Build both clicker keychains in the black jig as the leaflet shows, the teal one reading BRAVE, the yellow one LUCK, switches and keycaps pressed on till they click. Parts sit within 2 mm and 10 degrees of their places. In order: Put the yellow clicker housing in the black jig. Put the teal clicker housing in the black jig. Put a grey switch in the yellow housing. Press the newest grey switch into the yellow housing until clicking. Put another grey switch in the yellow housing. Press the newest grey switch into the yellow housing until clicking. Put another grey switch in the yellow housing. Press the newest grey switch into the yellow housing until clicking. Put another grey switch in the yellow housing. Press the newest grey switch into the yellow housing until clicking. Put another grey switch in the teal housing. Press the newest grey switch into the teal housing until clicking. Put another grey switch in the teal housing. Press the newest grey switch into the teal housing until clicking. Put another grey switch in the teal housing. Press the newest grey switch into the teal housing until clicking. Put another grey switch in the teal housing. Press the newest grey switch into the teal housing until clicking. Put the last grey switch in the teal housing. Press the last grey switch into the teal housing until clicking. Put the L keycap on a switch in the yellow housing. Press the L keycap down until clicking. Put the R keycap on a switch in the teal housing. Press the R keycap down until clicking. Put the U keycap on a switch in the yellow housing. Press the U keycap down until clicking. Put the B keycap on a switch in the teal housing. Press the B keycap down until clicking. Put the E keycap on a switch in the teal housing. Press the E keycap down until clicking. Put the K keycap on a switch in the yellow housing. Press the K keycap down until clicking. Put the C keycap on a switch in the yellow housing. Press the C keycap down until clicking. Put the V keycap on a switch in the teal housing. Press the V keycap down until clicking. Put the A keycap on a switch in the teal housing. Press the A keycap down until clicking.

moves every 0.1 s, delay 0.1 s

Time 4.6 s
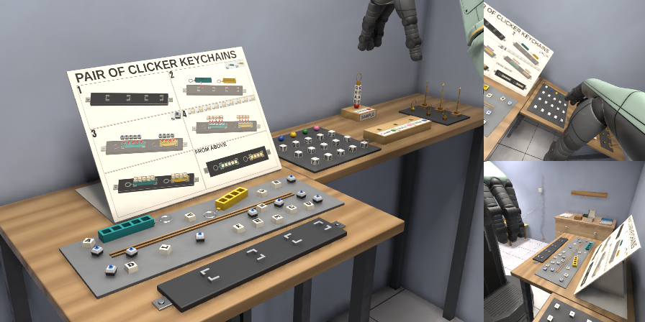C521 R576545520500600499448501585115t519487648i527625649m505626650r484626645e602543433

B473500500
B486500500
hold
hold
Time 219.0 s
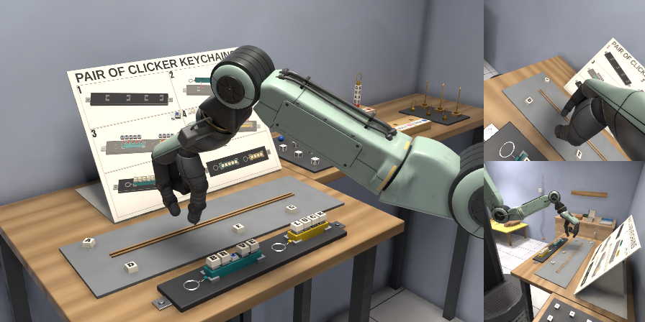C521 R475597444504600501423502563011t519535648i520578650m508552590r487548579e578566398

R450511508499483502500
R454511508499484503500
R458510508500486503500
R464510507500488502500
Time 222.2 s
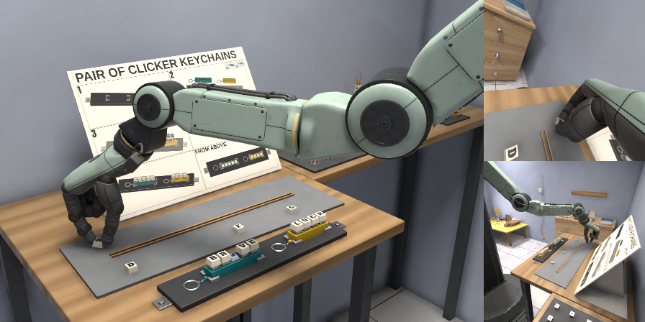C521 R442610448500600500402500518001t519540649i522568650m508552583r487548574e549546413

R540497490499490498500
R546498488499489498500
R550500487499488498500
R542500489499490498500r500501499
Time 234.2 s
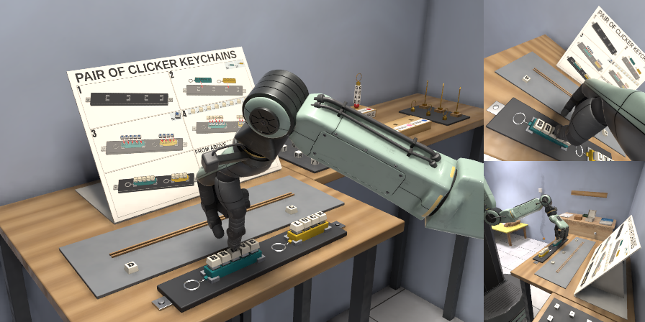C521 R495603437506600497445506583011t519535649i521577650m508553589r487549580e590570392

R502497500
R501490500
R501484499t500499500
R503477497t500496500i500504500
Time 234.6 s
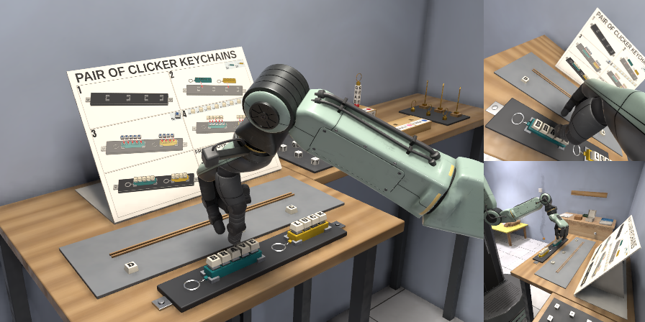C521 R496600437506600497445506583011t520535649i521577650m508553589r487549580e590570392

R503468496t500492500i499507500
R503461495t500490500i499510500
R503458495t500489500i499511500
R504459495t500489500i499511500
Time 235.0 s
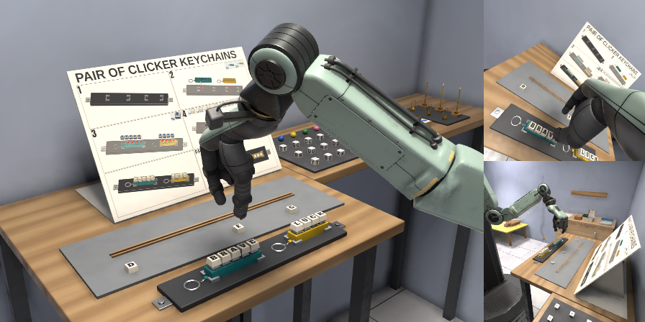C521 R497584435506600498445505583026t520525649i520588650m508553590r487549580e586569393

R504460496t500489500i500511500
R503469497t500489500i500510500
R501479498
R501488499
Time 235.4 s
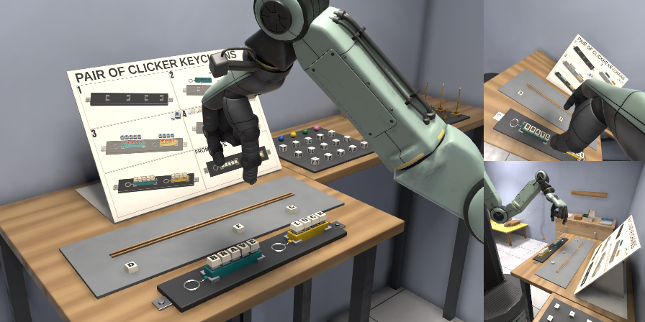C521 R499571434506600498445505583044t519513649i520600650m508553590r487549580e580567394

hold
hold
R500500500
hold
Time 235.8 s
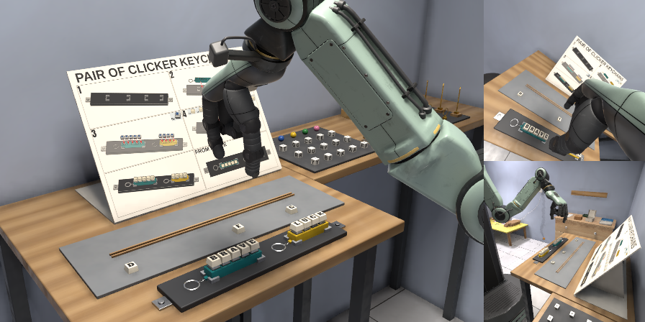C521 R499569434506600498445505583047t520510649i520601650m508553590r487549580e578566394

hold
hold
hold
hold
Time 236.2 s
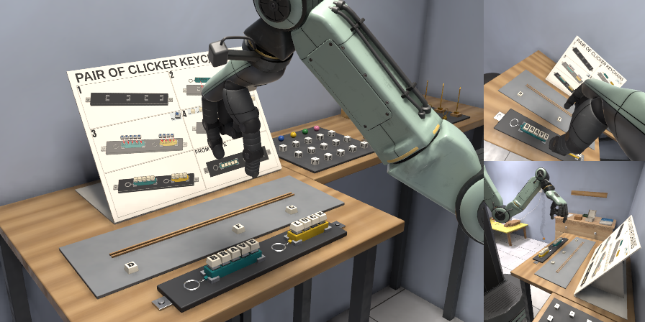C521 R499569434506600498445505583047t520510649i520601650m508553590r487549580e578566394

hold
hold
hold
hold
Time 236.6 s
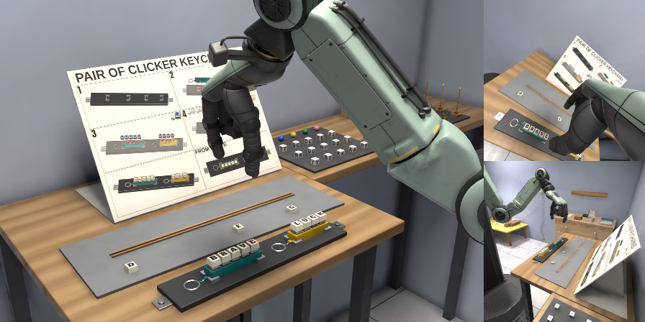C521 R499569434506600498445505583047t520510649i520601650m508553590r487549580e578566394

done
